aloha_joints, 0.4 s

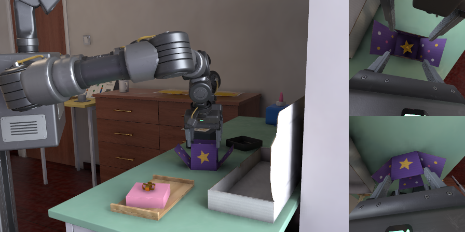R joints 103 23 -105 92 -59 9 98, 594 -95 95, 15 31 -94, -90 43 0, 87. L joints 102 -8 -120 46 -60 47 39, 625 -28 95, -14 -32 -94, -91 42 0, 87. Torso joints 621. Base. Camera 231 -1219 413, 22 96 -19, 97 -23 -2
[1.785, -0.138, -2.093, 0.798, -1.055, 0.828, 0.680, 0.79, 1.790, 0.400, -1.832, 1.614, -1.031, 0.158, 1.708, 0.79, 0.621, 0.000, 0.000, 0.000]

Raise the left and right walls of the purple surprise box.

[1.754, -0.124, -2.056, 0.787, -1.030, 0.849, 0.681, 0.78, 1.765, 0.425, -1.834, 1.632, -0.942, 0.124, 1.704, 0.78, 0.620, 0.000, 0.000, 0.000]
